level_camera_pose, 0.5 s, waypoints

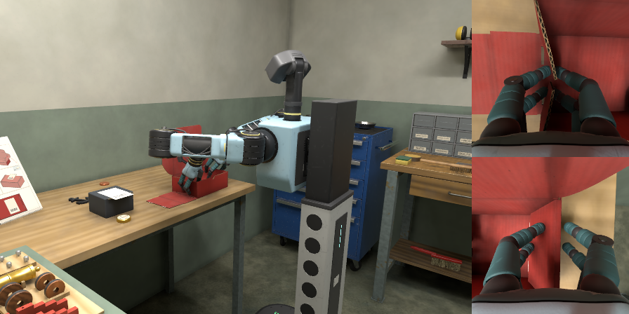R -105 450 1628, -48 83 27, 55 4 84, 26, tips 18 -15 131, 19 28 131, -19 28 131, -19 -36 132. L -196 484 1466, -26 93 25, 57 -6 82, 0, tips 18 10 130, 19 -5 130, -19 -10 127, -19 4 127. Base. Camera 508, 1 22 97, 100 -2 0
R474613657452583527555504584026t500500500i500500500m500500500r500500500 L451621616474593525557494582000t500500500i500500500m500500500r500500500 B500500500

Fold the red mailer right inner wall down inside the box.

R472618660452581533557500582000t500507498i500488498m500489498r500512498 L451622617474593525557494582000t500494498i500509496m500513494r500488494
